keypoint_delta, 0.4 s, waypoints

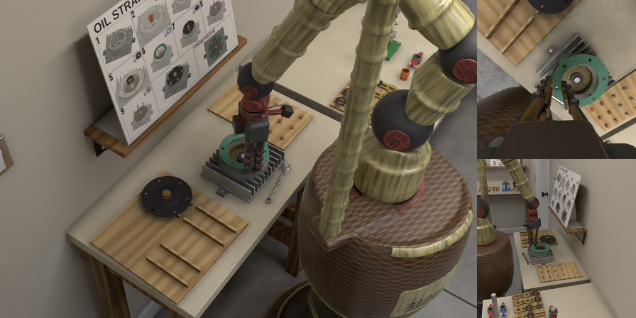R 65 1238 1030, 0 100 0, -27 0 96, 20. Camera 1329, 2 77 64, 100 -3 0

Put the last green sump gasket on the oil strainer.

R501506499498500506501500497
